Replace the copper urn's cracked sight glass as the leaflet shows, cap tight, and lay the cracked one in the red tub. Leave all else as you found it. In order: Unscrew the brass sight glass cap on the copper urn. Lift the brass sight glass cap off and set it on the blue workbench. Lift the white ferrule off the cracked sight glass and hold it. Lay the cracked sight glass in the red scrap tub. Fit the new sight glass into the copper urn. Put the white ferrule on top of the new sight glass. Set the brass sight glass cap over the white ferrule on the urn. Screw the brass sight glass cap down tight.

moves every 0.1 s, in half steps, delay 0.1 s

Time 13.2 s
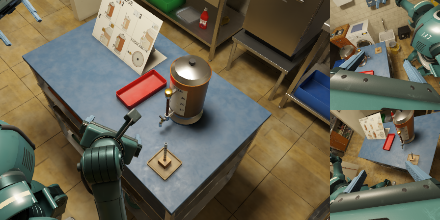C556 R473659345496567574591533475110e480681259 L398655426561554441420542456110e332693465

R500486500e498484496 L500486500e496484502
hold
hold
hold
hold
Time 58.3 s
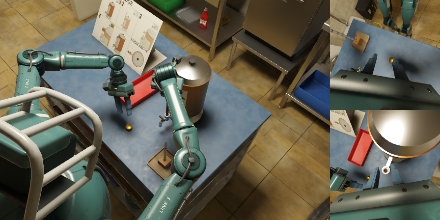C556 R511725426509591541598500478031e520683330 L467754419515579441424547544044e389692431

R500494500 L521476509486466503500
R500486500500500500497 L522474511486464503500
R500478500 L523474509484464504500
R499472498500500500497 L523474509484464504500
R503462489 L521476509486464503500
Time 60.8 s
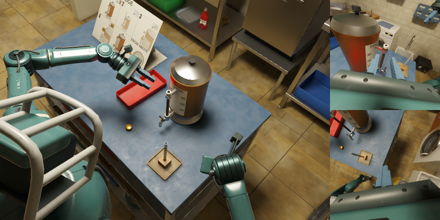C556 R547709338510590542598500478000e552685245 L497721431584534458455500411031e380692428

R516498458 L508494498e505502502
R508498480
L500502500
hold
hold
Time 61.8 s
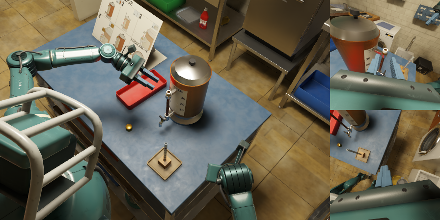C556 R548708336509591541598500478000e551685244 L499720430584534458456500410031e382692429

R460506605500500500515e514490608
R461506606e506486605
R461504606502500499516
R461504606
R461506606502500499504
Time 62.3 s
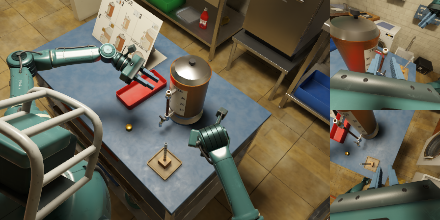C556 R538710363509591541598500478020e554682272 L499720430584534458456500410031e382692429

R461506606
R461506606500500500504
R461506606
R461506606502500499505
R459506607
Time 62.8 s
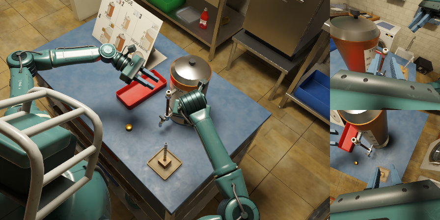C556 R527712391509591540598500478028e546680300 L499720430584534458456500410031e382692429

R458508605
R455516600
R454528594
R458536579
R467540562
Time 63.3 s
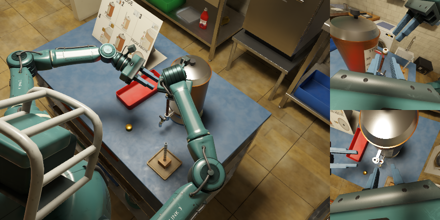C556 R515716417509591541598500478033e529680323 L499720430584534458456500410031e382692429

R484538538
R497532520
R505518504
R503506501
hold
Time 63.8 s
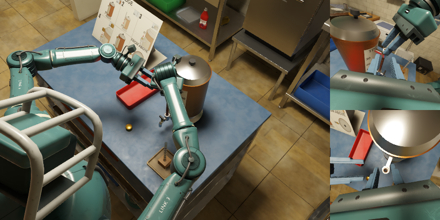C556 R511724426509591541598500478033e520683330 L499720430584534458456500410031e382692429

hold
hold
R501504502500500500497
R501508502
R500508500500500500497
hold
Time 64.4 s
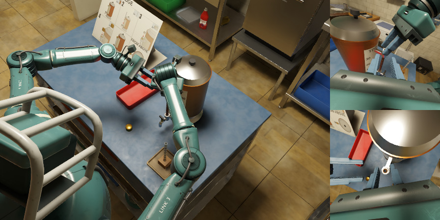C556 R511725426509591541598500478030e520684330 L499720430584534458456500410031e382692429

R500500500500500500497
R500500500
R500500500500500500497
hold
R500500500500500500497
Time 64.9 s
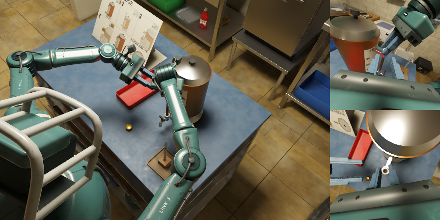C556 R511725426509591541598500478021e520684330 L499720430584534458456500410031e382692429

hold
R500500500500500500497
hold
R500500500500500500497
hold
R500494500
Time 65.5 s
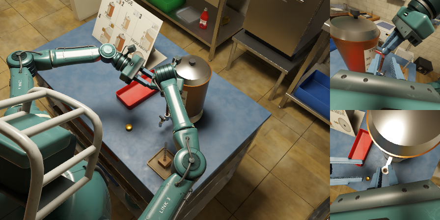C556 R511725426509591541598500478018e520684330 L499720430584534458456500410031e382692429

R500486500
R500478500
R500472500500500500497
R504462491
R509456475
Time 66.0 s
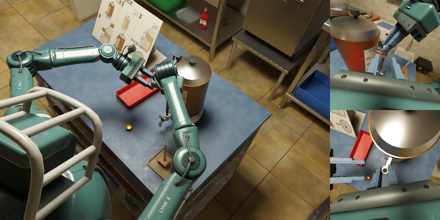C556 R511721426510591541598500478018e520682330 L499720430584534458456500410031e382692429

R523466445
R533482417
R541492402
R541494397
R539496398
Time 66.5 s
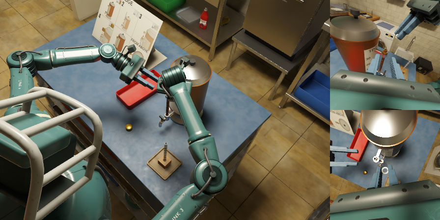C556 R518714411510590542598499478018e534679318 L499720430584534458456500410031e382692429

R539496398
R541494397
R541494397
R539494398
R540496400
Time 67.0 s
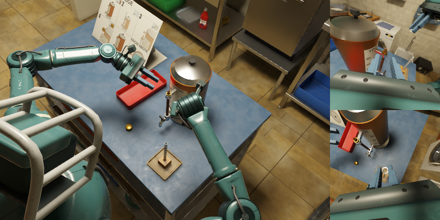C556 R528712385510590542598500478018e549681294 L499720430584534458456500410031e382692429

R542496399
R541494397
R539494398
R540494400
R540494400
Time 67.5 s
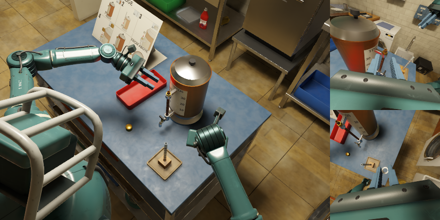C556 R538710359510590542598500478018e554683267 L499720430584534458456500410031e382692429

R540494400
R537494406
R534494414
R525496435
R516498458
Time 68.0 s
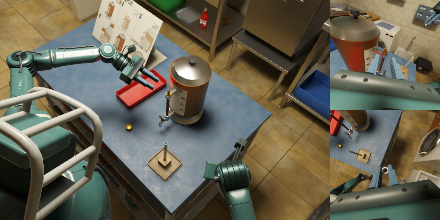C556 R548708334510590542598500478018e551685241 L499720430584534458456500410031e382692429

R508500480
hold
hold
hold
L518506491
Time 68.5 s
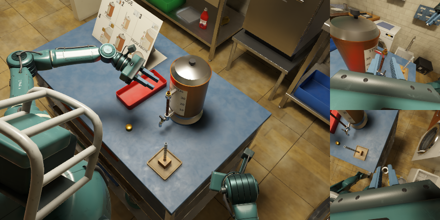C556 R551708328509591541598500478018e549686236 L499720430584534458456500410031e382692429

L537512481e529514508
L555516471e543526509
L559516471500500500497e549530508
L551512476
L535508484
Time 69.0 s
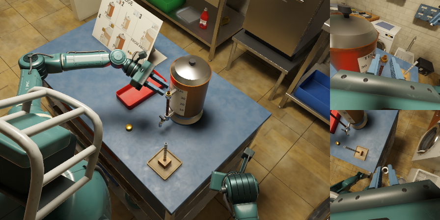C556 R551708328509591541598500478018e549685236 L510723424584534458455500411028e390697431

R500500500 L516504492
hold
hold
L500500500
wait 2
L498496501500500500495
L494494501
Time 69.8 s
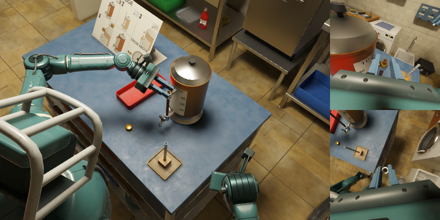C556 R551708328509591541598500478018e549685236 L514723422584534458455500410028e393698431

L494494501500500500495
L498498501500500500495
L500500500500500500495
L500500500500500500495
L500500500500500500495
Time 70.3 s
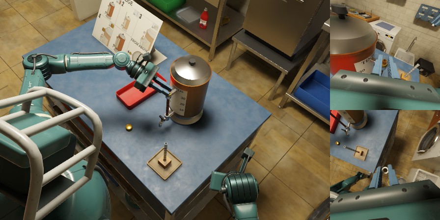C556 R551708328509591541598500478018e549685236 L513722423584534458455500410015e393698431

L500500500500500500496
hold
L500498500
L500492500500500500497
L500482500
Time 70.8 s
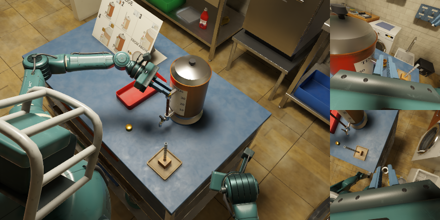C556 R551708328509591541598500478018e549685236 L513722423584534458455500410011e393698431

L500472500
L500462500
L500442500
L500424500
L500414500
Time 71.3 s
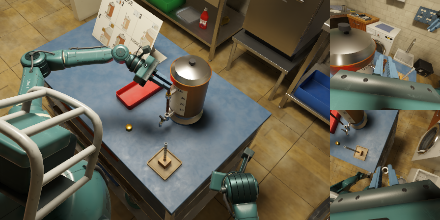C556 R551708328509591541598500478018e549685236 L513712423584534458455500410011e392694431

L500412500
L500412500e505464504
L500412500e507464501
L500414500e512464501
L500420500
